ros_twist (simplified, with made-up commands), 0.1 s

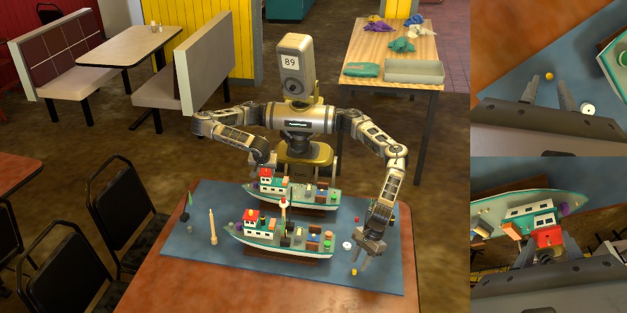R 311 -101 189, -49 -1 -87, 0 -100 1, 51. L 621 295 55, 23 -25 -94, -72 -69 0, 36. Base. Camera 1723 229 1212, -80 -26 -55, -27 96 -6

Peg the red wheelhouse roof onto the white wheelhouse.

right_twist: {linear: {x: 0.000, y: 0.000, z: -0.020}, angular: {x: 0.00, y: 0.00, z: 0.00}}
right_gripper: {position: 0.041}
left_twist: {linear: {x: 0.000, y: 0.000, z: 0.000}, angular: {x: 0.00, y: 0.00, z: 0.00}}
left_gripper: {position: 0.036}
cmd_vel: {linear: {x: 0.000, y: 0.000}, angular: {z: 0.00}}
